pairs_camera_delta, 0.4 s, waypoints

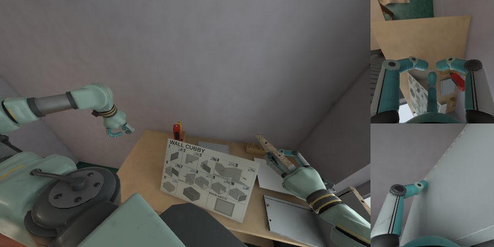R 313 112 442, -14 -48 86, -65 70 28, 7, tips 0 -18 146, 3 8 141, -6 7 143. L -301 43 612, -1 58 81, -25 -79 56, 18, tips 0 17 132, 15 -9 132, -15 -9 132. Base. Head 39 39. Camera 1511, 0 -78 -63

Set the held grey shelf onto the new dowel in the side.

R: position x=+55 y=+54 z=+10 rotation rx=+5.7 ry=-3.0 rz=+26.3 grip=+38 thumb thumb_x=+0 thumb_y=+40 thumb_z=-31 index index_x=-33 index_y=-25 index_z=-44 middle middle_x=+38 middle_y=-25 middle_z=-49 | L: position x=+0 y=+0 z=+0 grip=+1 thumb thumb_x=+0 thumb_y=+1 thumb_z=+0 index index_x=-1 index_y=+1 index_z=+0 middle middle_x=+0 middle_y=+0 middle_z=+0 | base forward=+0 left=+0 turn_left=+0.0
